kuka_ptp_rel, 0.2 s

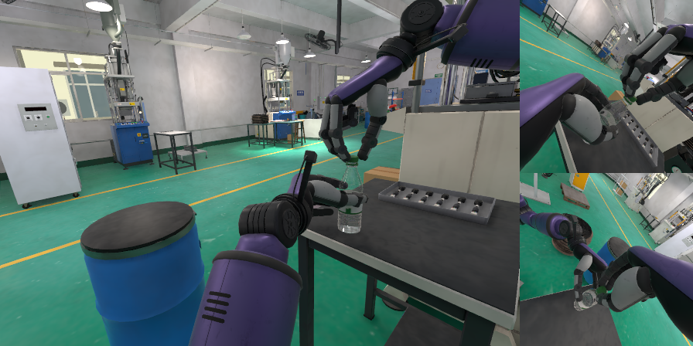R joints 94 1 -67 60 96 -77 -33, 808 170 1033, 0 0 -100, 0 100 0, 22, tips 26 56 218, 42 104 219, 11 104 219, -18 73 103, -38 71 94. L joints 15 16 -6 119 40 -46 66, 807 176 915, 37 -90 -23, -93 -38 -1, 56, tips 26 -40 217, 37 -122 219, 7 -122 219, -21 -121 213, -48 -120 191. Torso joints 359. Camera 175 373 1158, 96 8 -27, 6 -100 -6

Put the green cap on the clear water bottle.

R: PTP_REL {A1 0.10, A2 2.77, A3 -1.94, A4 7.06, A5 -5.44, A6 4.34, A7 14.96}
R: GRIP(7.3)
L: GRIP(41.1)
